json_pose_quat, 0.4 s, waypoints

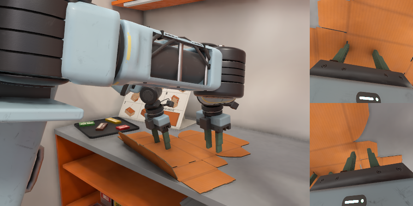R 645 -118 47, 12 -1 -99, -18 -98 -1, 35. L 604 89 17, 22 -5 -97, -24 -97 0, 71. Base. Camera -49 -559 361, 67 71 -20, 73 -69 -1
{"right": {"position": [0.645, -0.118, 0.047], "rotation": [0.001, 0.994, -0.090, 0.060], "gripper": 0.035}, "left": {"position": [0.604, 0.089, 0.017], "rotation": [0.014, 0.986, -0.118, 0.114], "gripper": 0.071}, "base": [0.000, 0.000, 0.000]}

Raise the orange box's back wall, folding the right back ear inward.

{"right": {"position": [0.632, -0.138, 0.032], "rotation": [-0.012, 0.995, -0.091, 0.038], "gripper": 0.078}, "left": {"position": [0.602, 0.092, 0.003], "rotation": [0.015, 0.986, -0.122, 0.109]}}
